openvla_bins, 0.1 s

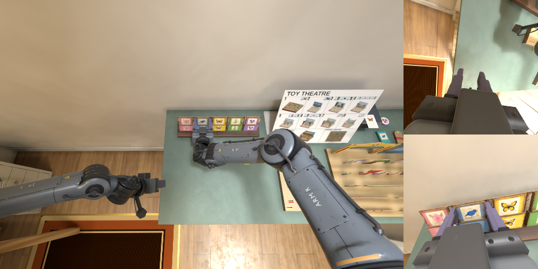R 4 -64 876, 0 -75 66, 100 0 0, 64. L -181 205 730, 30 18 94, 95 -11 -29, 36. Base. Head 0 69. Camera 890, 0 -36 -93

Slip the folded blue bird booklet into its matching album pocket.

128 128 128 128 128 128 213 128 128 128 128 128 128 97 128 128 128 128 128
